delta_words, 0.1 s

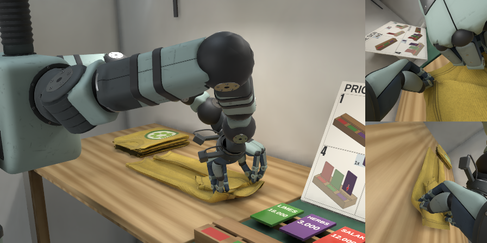R 60 431 1093, 0 100 2, -33 -2 94, 0, tips 11 34 105, 18 41 105, 2 41 105, -11 39 103. L 155 430 1159, 13 99 -8, -83 16 54, 0, tips 11 -33 104, 18 -40 105, 2 -41 106, -11 -38 102. Base. Camera 465, -1 23 97, 100 5 0

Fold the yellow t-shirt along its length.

R right 5 up 5 near 7 tipaway 0t507538476i497478487m502489494r500500500 L right 5 up 4 near 7 tipnear 1 tipright 2t507464477i496523486m503513492r500500500 B500500500
